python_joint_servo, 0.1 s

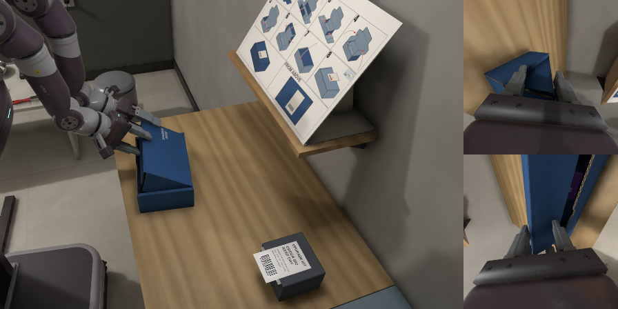R joints -31 20 48 101 15 -35 -94, 469 15 138, 68 23 -70, -66 -22 -72, 47. L joints -16 27 53 101 12 -55 -105, 500 107 113, 82 -5 -57, 54 -29 79, 56. Torso joints 752. Base. Camera 533 -781 846, 18 70 -69, 98 -20 5
right.servo_j([-0.536, 0.349, 0.831, 1.770, 0.269, -0.611, -1.645])
right.gripper.move(0.047)
left.servo_j([-0.271, 0.467, 0.918, 1.761, 0.211, -0.965, -1.828])
left.gripper.move(0.056)
torso.move(0.752)
base.move(0.000, 0.000, 0.000)

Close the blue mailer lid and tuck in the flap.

right.servo_j([-0.530, 0.373, 0.833, 1.747, 0.260, -0.614, -1.642])
right.gripper.move(0.046)
left.servo_j([-0.268, 0.479, 0.919, 1.753, 0.207, -0.960, -1.827])
left.gripper.move(0.058)
